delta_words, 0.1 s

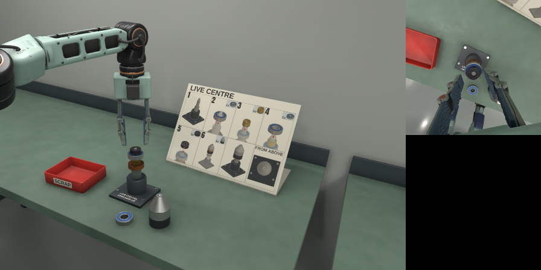R -175 391 840, 1 100 -1, 98 -1 21, 49. Base. Camera 582, 2 41 91, 100 -5 0

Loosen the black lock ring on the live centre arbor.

R down 10 near 1 tipaway 0 close 4 B500500500
